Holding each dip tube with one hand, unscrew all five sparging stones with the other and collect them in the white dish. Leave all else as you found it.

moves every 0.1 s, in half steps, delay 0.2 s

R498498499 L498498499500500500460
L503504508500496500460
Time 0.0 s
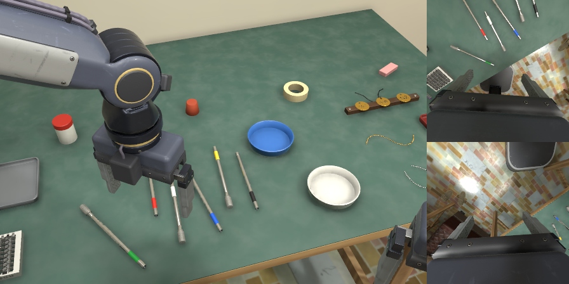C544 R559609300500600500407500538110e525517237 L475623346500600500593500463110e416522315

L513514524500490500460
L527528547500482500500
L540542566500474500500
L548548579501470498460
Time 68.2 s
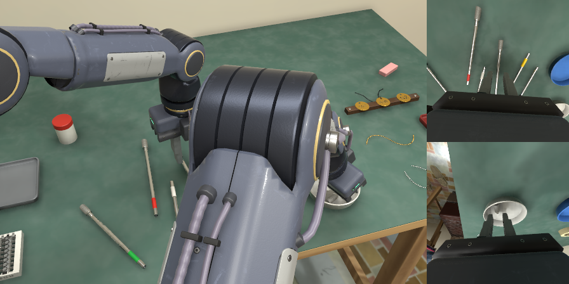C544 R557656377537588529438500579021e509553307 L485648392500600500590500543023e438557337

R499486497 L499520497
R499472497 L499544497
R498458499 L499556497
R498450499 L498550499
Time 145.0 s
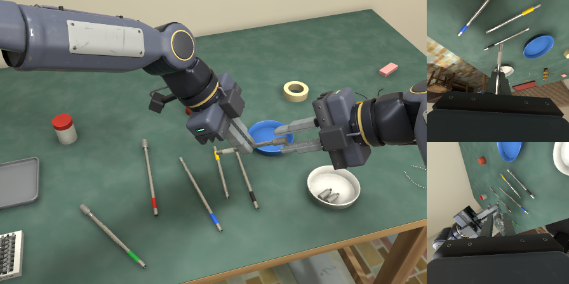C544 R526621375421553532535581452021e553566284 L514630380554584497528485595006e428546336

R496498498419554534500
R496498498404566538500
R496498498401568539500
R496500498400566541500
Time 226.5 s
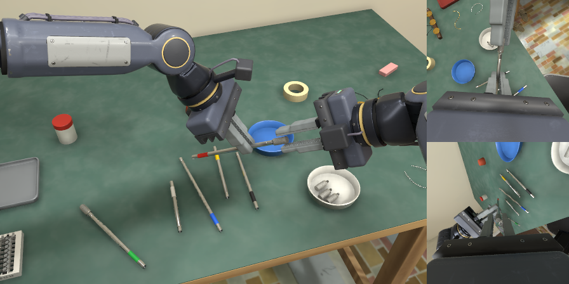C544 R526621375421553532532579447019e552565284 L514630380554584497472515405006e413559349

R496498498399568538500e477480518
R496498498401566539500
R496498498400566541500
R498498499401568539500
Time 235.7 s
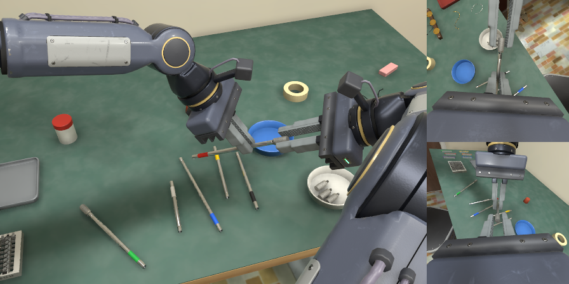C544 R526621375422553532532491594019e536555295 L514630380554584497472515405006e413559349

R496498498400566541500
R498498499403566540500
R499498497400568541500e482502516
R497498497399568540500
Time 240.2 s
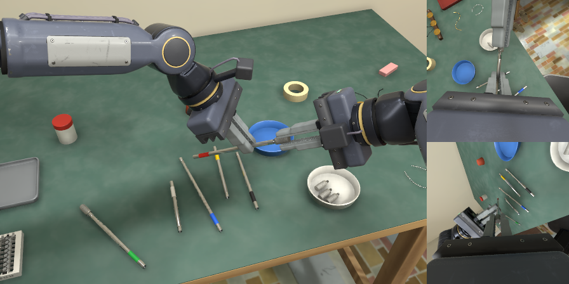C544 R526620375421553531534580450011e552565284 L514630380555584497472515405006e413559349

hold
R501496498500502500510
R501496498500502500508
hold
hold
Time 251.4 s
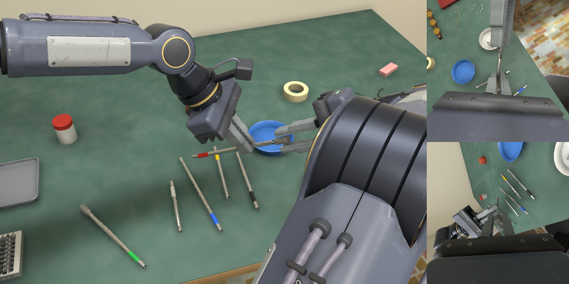C544 R526621375421553532533580450019e530555299 L514630380554584497472515405006e413559349

hold
hold
hold
R499498497538472484500
R499498497578446469500
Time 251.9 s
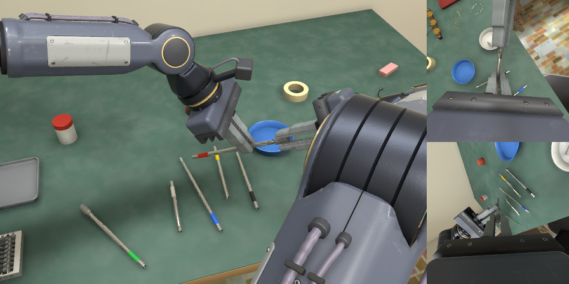C544 R526621375422553532533580449011e530555299 L514630380554584497472515405006e413559349

R499498497599434461500
R499498497600434459500
R499498497600432459500e511506496
R501498498601432460500
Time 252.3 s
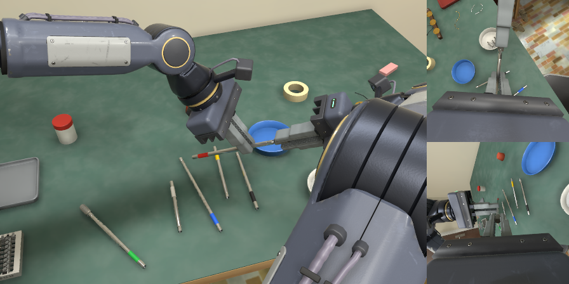C544 R526621375422553532560577519011e532555297 L514630380554584497472515405006e413559349

R501498498601432460500
R501496498601432460500
R499496497600432459500
R499498497600434459500
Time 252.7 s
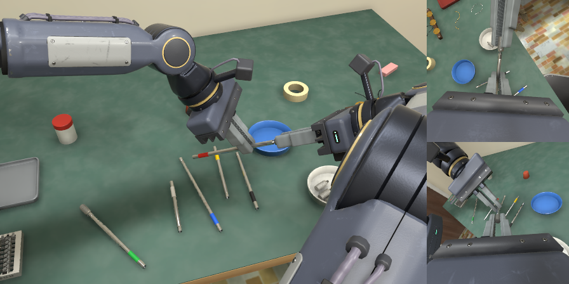C544 R526621375421553532548521585011e535555295 L514630380554584497472515405006e413559349

R499498497601434460500
R501498498601432460500e512508497
R501498498599432461500
R501498498599434461500
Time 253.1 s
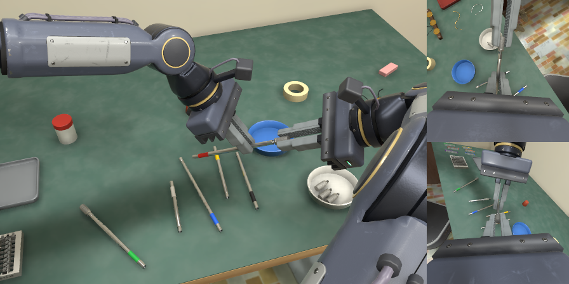C544 R526621375421553532499448585011e538556293 L514630380554584497472515405006e413559349

R501498498600434459500
R501496498601434460500
R501496498599434461500
R501496498599434461500
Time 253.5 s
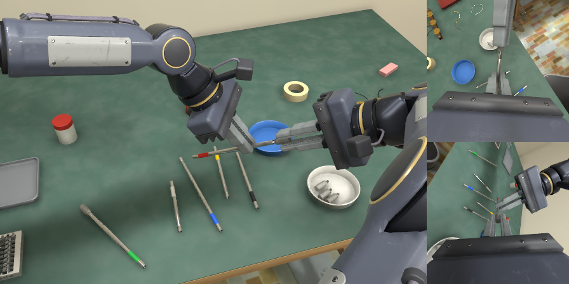C544 R526621375421553532451415521011e541557291 L514630380554584497472515405006e414559349

R501496498601434460500
R501496498600434459500
R501496498599434461500
R501496498599434461500
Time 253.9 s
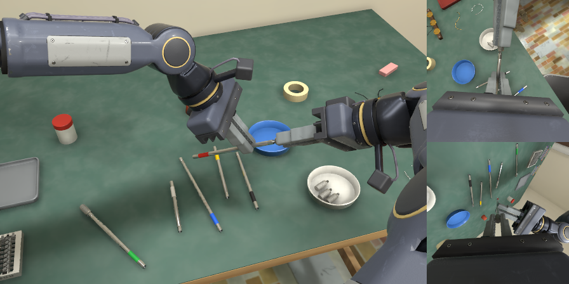C544 R526621375421553531440447440011e545559288 L514630380554584497472515405006e414559349

R501498498601434460500
R501496498601434460500
R501496498601432460500e512516492
R501496498599434461500
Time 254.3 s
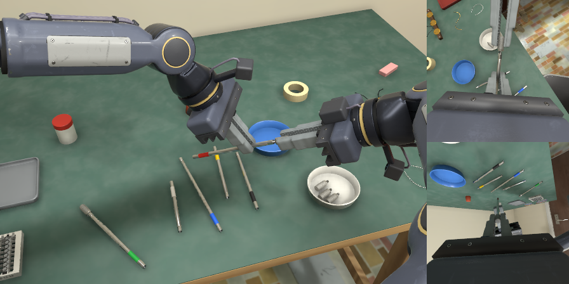C544 R526621375421553532481528406011e549562286 L514630380555584497472515405006e413559349

R501496498599434461500
R501496498593438463500
R501496498559462476500
R501496498526484490500
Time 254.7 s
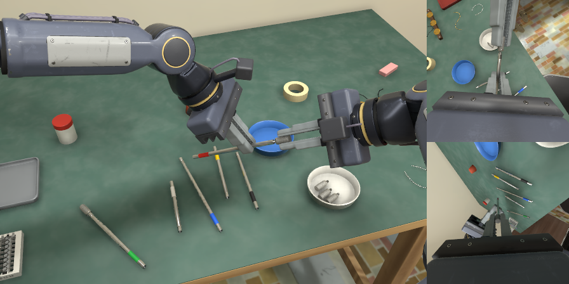C544 R526620375421553531527575440011e552565284 L514630380555584497472515405006e413559349

hold
hold
R501496498500502500510
R499496497500502500508
hold
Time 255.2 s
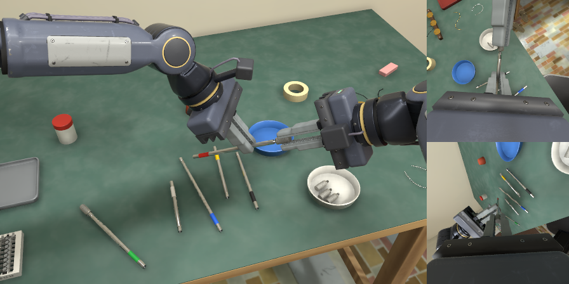C544 R526620375421553532534580451011e552565284 L514630380555584497472515405006e414559349

hold
R498498499492504503500
R498500499460526515500
R496500498425550530500
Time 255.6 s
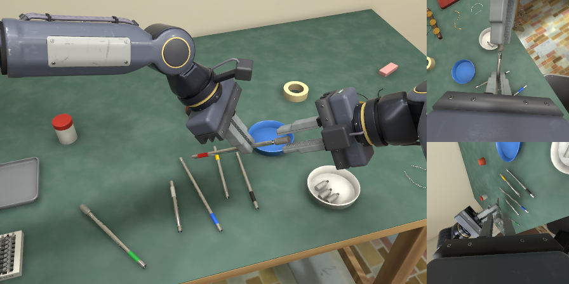C544 R527620375421553532533580449019e552565283 L514630380554584497472515405006e413559349

R495498498406564539500
R496498498400568541500
R496498498400568541500
R498498499401566539500
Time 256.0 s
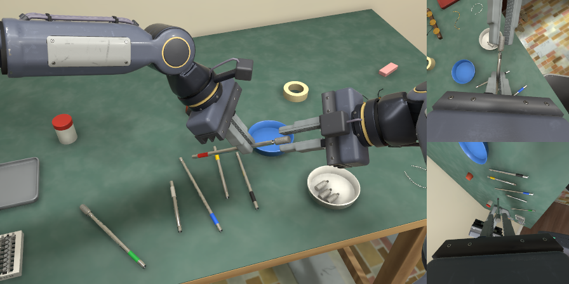C544 R526620375421553532487537408019e550562285 L514630380554584497472515405006e413559349

R496498498401566539500
R498498499401566539500
R497498497400566541500
R499498497400566541500
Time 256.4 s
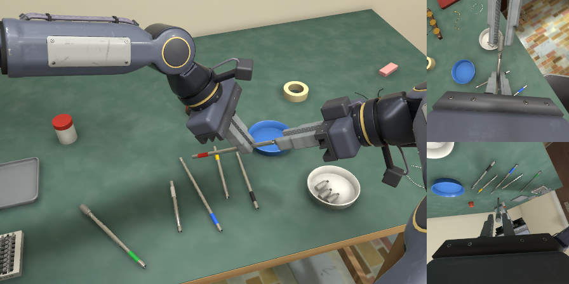C544 R526620375422553532442455432019e546559288 L514630380554584497472515405006e413559349

R496498498400568541500
R496498498401566539500e477492518
R496500498401566539500
R498500499401566539500
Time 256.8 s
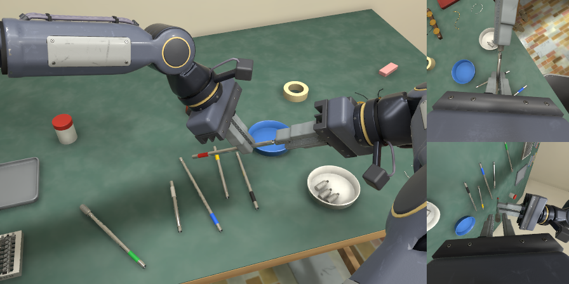C544 R526620375421553532447416509019e543557290 L514630380554584497472515405006e413559349

R498500499400568541500
R496498498401566539500
R496498498399568540500
R496498498400568541500
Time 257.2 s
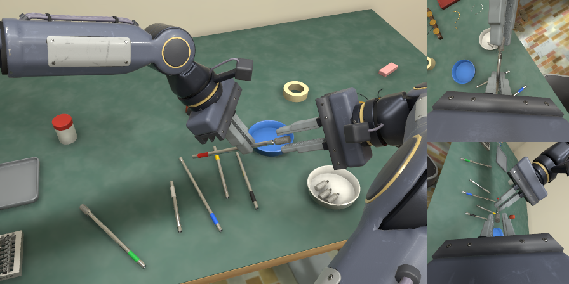C544 R526620375421553532485434574019e539556293 L514630380554584497472515405006e413559349

R498498499400568541500
R499498497401566539500
R496498498401566539500
R496500498401568539500
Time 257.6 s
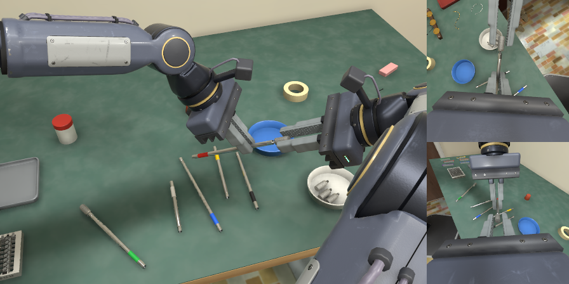C544 R526620375421553532538501593019e536555295 L514630380554584497472515405006e413559349

R496500498399570540500
R498498499399568540500e482504516
R498498499400566541500
R498498499401568539500
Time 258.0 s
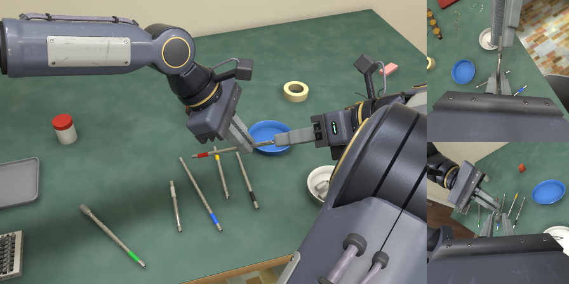C544 R526620375421553531562572531019e533555297 L514630380554584497472515405006e413559349

R499500497401568539500
R497498497408564538481
R496498498441540524500
R498498499476516509500
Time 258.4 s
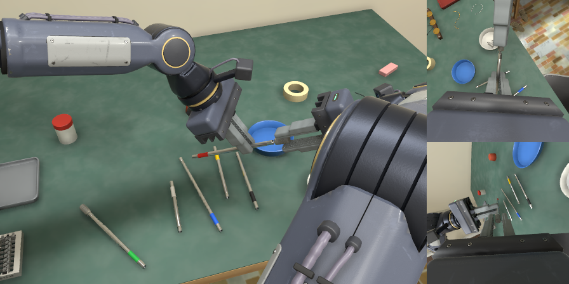C544 R526621375421553532540583460019e530555299 L514630380554584497472515405006e413559349

hold
hold
hold
R499498497540474485500 L499498497499502502500
R499498497578448467500 L497498497497504501500
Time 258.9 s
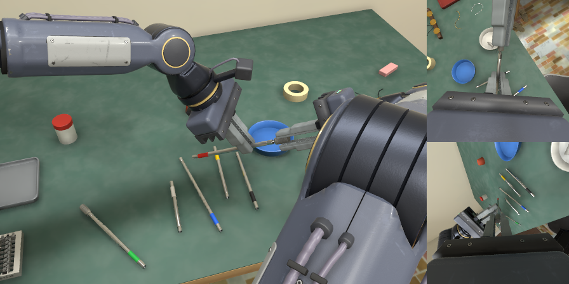C544 R526621375421553532533580449011e530555299 L514630380554584497472515405006e413559349

R501498498600434459500e508504497 L499498497496504500500
R500496500600432459500 L496498498495502502500
R500496500599432461500 L496498498495502502500
R501496498599434461500 L497498497497504503500
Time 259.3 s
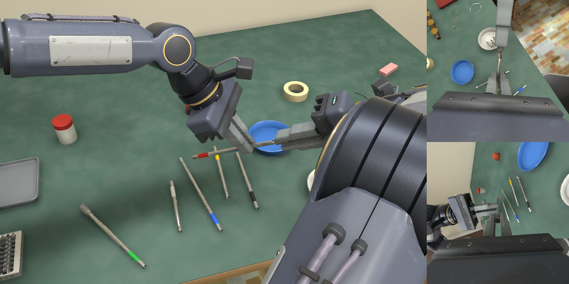C544 R526621375422553532559580510011e532555298 L514630380553584494470512405006e414560349

R501498498601434460500 L497500497497504503500
R501496498601434460500 L499500497497504503500
R501496498602432458500 L496500498495504502500
R501496498600434459500
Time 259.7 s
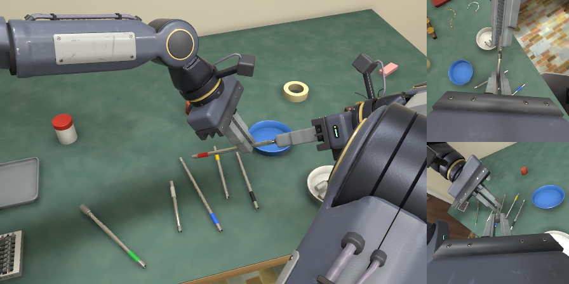C544 R526621375421553531552530580011e535555295 L514630380552585490468509406006e415562350

R499496497601432460500 L496500498497502503500
R502496496599434461500 L497500497497504503500
R501496498601432460500 L496500498495504502500
R501496498601434460500e511508494 L496500498497502503500
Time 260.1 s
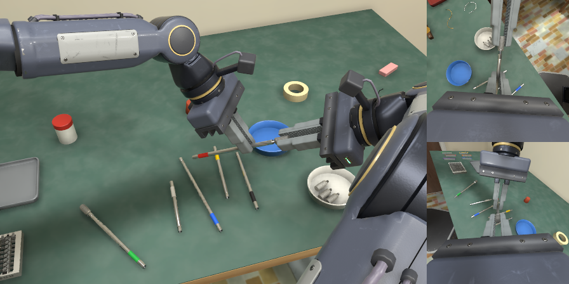C544 R526620375421553532506456590011e539556293 L514630380551585487466506406006e416564350

R501496498601432460500 L496498498497502503500
R502496496601432460500 L496500498497504503500
R501496498601434460500 L496500498495504502500
R501496498600434459500 L496500498495502502500
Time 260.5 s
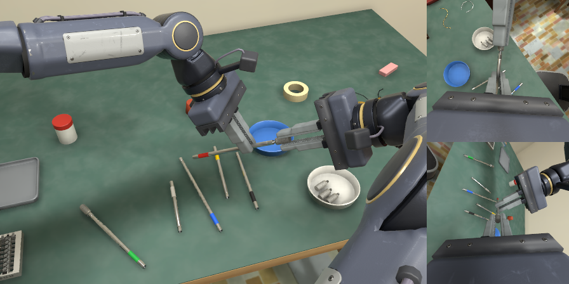C544 R526620375421553531456416531011e541557291 L514630380550585483464502407006e418565350

R503496499600434459500 L496500498497502503500
R503496499599434461500 L496500500497504503500
R503496497601432460500 L496500498497504503500
R502496496602432458500 L496500498497504503500
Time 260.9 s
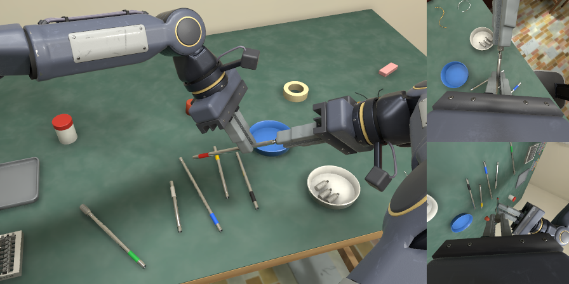C544 R526620375421553531439439450011e545559289 L514630379548585479462499407006e420567350

R502496496601434460500 L494500499497502503500
R501496498601434460500 L494500499497502503500
R503496499599434461500 L496500500497504503500
R503496497599434461500e513516495 L496500500497504503500
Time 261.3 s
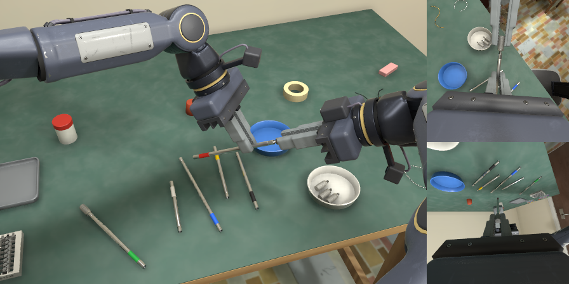C544 R526620374421553532468509406011e549561286 L514630379547585475460495408006e422569350

R503496497600434459500 L494502499497504503500
R503496497593438463500 L494502499497502503500
R503496499561460477500 L494502499
R503496499526484490500
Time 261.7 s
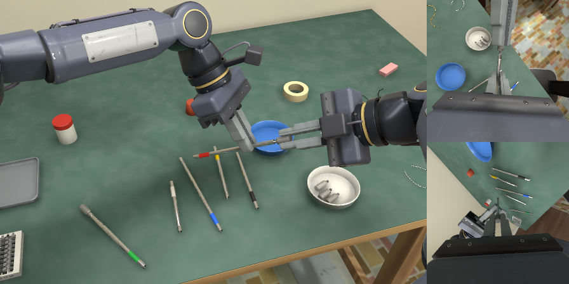C544 R526620374421553531521571433011e552564284 L514630379545585472458492410006e424571350

hold
hold
hold
hold
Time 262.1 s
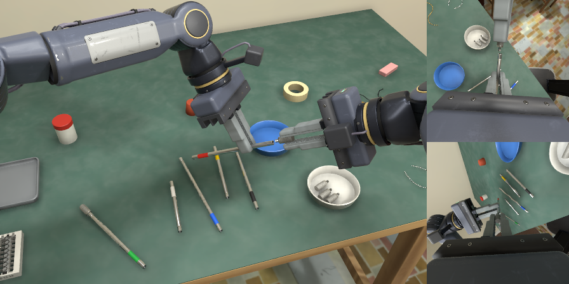C544 R527620374422553532534580450011e552564283 L514630380544585471458491410006e424571350

hold
R495498498
hold
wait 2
R512490492494504499500 L492500499498496504500
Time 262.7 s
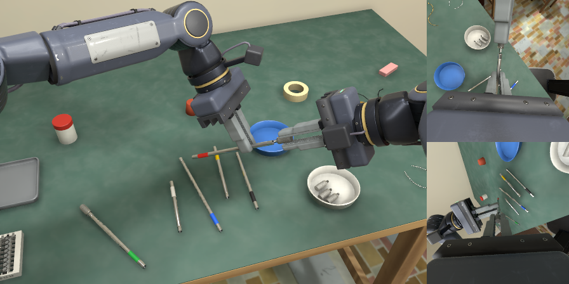C544 R527620374421553532534580450011e552564283 L514630380544585471458491410006e424571350

R527482488486512498500 L484502502495488506500
R540482489462536496500 L470506508492474514500
R543490493441558495500 L457510513487460523500
R545500498432574496500 L443514518484444530500
R546512505434580496500 L434518520483434534500
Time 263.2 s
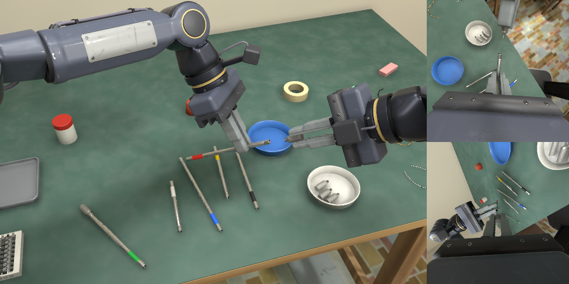C544 R533617373428560534525569432011e550557281 L510631381542587473470485406006e422569350

R543522511439584499500 L430520523483430532500
R539528515444590499500 L428520522485428533500
R535530516452592498500 L430518523488428532500
R532532517457594498500 L431518521489428530500
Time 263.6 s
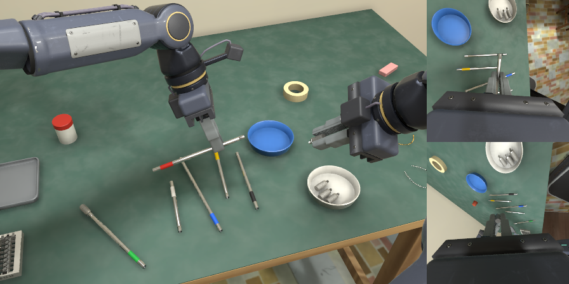C544 R542621374450578538476530407011e543549283 L497635386532592479521472406006e417563350

R532532517465596500500 L432518520492428527500
R531532518470600499500 L431520521494426528500
R534530517477604498500 L430518523497424527500e492484494
R532530517483602499500 L433520522498424523500
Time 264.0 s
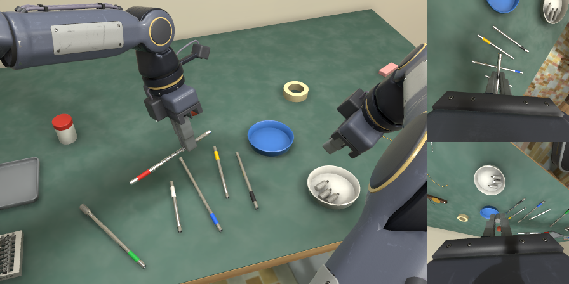C544 R550628378476589539421506438011e533545290 L483640391521597487570476433006e415557348

R530532516492604499500 L433526522501422522500
R527534512499604497500e421516554 L442536517502424521500
R526536512506606496500e411524556 L454548514504422520500
R525534509511602496500e410536558 L465556510507428519500
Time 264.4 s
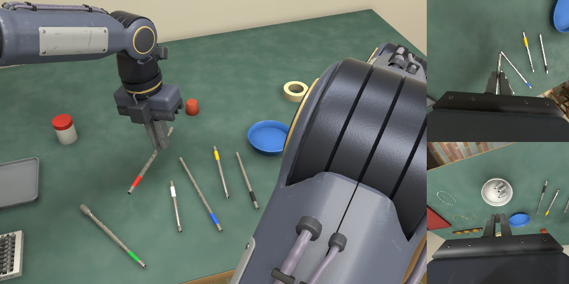C544 R557634382505593536400503506011e519546299 L469645396510599494597489480006e415554346

R518532504515590496500e418542551 L480558506506452511500
R513530501516576494500e426544541 L490558502504476506500
R505528498511548494500 L496542498
R501524498505524498500 L499524497500498500517
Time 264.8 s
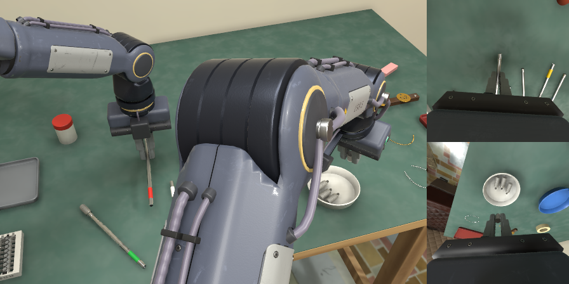C544 R561642384531590531426502568011e502553309 L463657398501600500598500521006e420558347

R500516496 L499510497
R501504498502502501500
hold
R499498497
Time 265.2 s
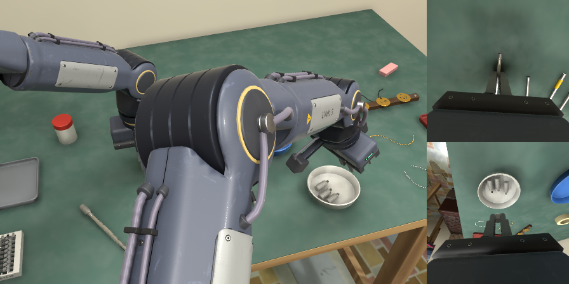C544 R562646384537588528438500579011e499556311 L463662398500600500597500523013e420560347

hold
hold
L499498497
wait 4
R501498498
hold
hold
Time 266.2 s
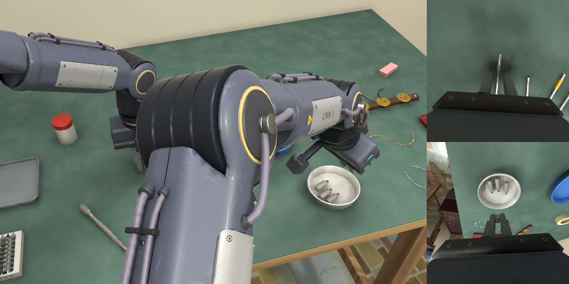C544 R562646384537588529439500579011e499556311 L463662398500600500597500523023e420560347

hold
R501518498 L499474497
R501538498 L497450492500496500500
R501546498 L487434461500480500500
R500536500 L474438427500464500500
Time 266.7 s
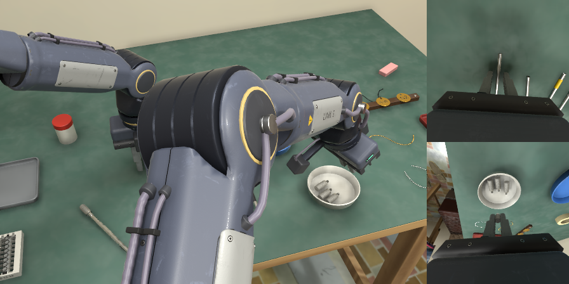C544 R562648384537588529439500579011e500558312 L463659398500600500597500523023e419557346

R499524497 L463456398502456501500
R499516497500500500510 L456480384500452500500
L454498378500452500500
L456500384500454500500
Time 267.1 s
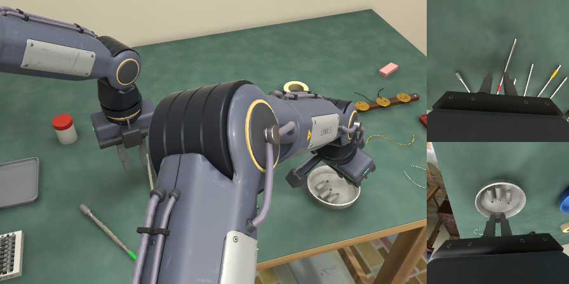C544 R562656384537588529439500579011e500562314 L457648382500600501588500547023e415539335

L465498403498462499500
L476498432497474501500
L487500466497486501500
L495500487
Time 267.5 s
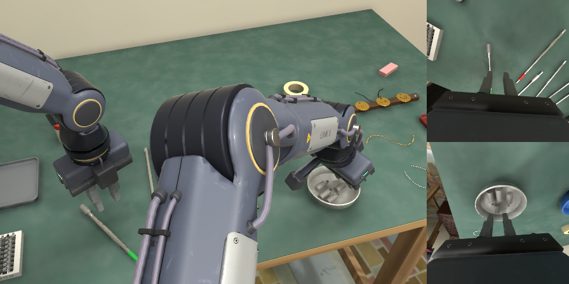C544 R562656384537588529439500579021e500562314 L449648361501600500571499571023e413529325

hold
L499498497500500500500
hold
hold
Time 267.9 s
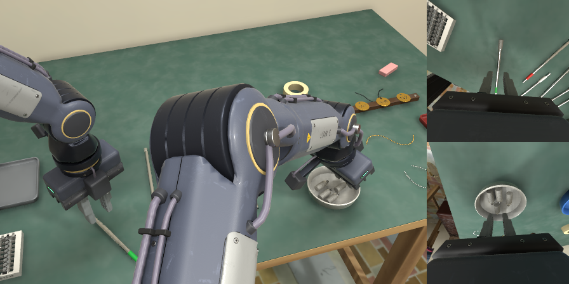C544 R562656384537588529439500579021e500562314 L448648358500600500568500574023e412528324

R499486497 L500522500
R499474497 L500546500
R501458498 L498556499
R499452497 L500550500
R499454497 L501536498
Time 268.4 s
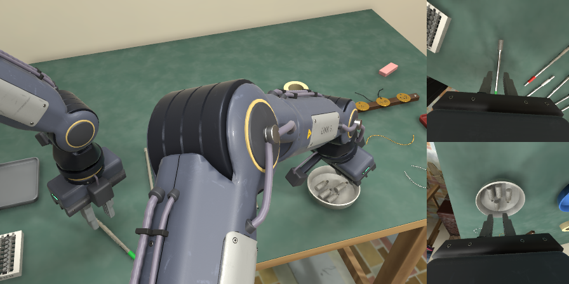C544 R562652384537588529438500579021e500559313 L448656358500600500568500574023e416532328

R499468497 L501522498
R501484498 L498508499
L498502499
hold
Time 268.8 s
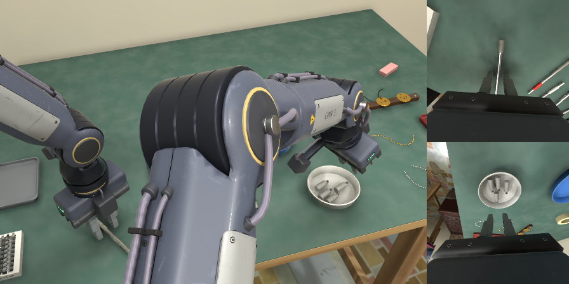C544 R562645384537588529439500579021e500555311 L448661358500600500568500574023e419535331

R499498497 L499498497500500500476
hold
hold
hold
hold
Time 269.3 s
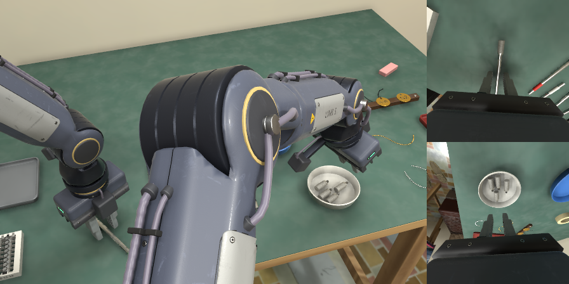C544 R562645384537588529439500579021e500555311 L448661358500600500568500574011e419535331

hold
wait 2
L501476498
L503454499501504498500e473476486
L510434502502526495500e454470486
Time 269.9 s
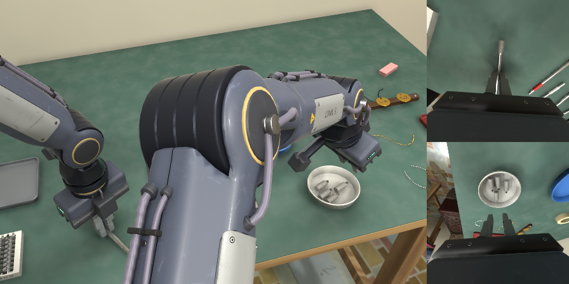C544 R562645384537588529439500579021e500555311 L448661358500600500568500574006e418535330

R497496497502502501503 L520430505502550490500
R493486492507512510500 L534436511502568486500
R484472486513524524500 L548452515503574484500
R480462482522548543500 L560466518507576485500
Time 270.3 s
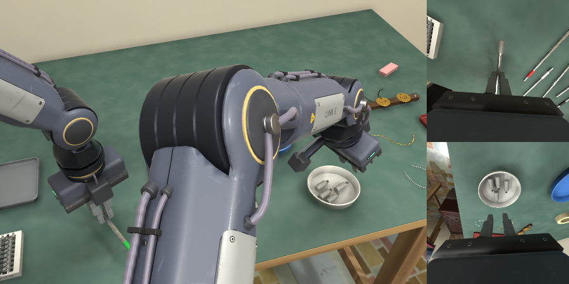C544 R562645384537588529440499580021e500554311 L451648359505600500583495556006e408529328

R476460480525568562500 L568476520509576484500
R473460481523578570500 L570482521512576483500
R472458483517580574500 L567484522513576482500
R471458481510580575500 L567482522516574483500
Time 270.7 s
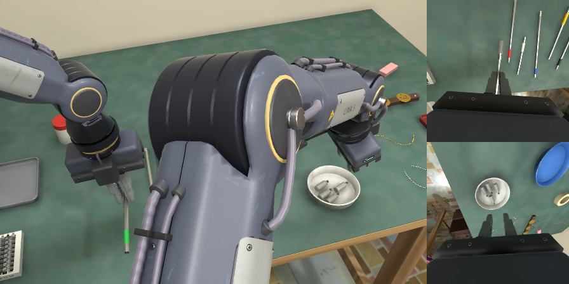C544 R558637380518593533478471593024e506546304 L464642363516599499599484504006e404533333

R474456480505582577500e536494483 L567482522519574482500
R471458481496580577500 L568482520521574483500
R471456481487578577500 L567484522522574481500
R472454479478576578500 L569482522523574482500
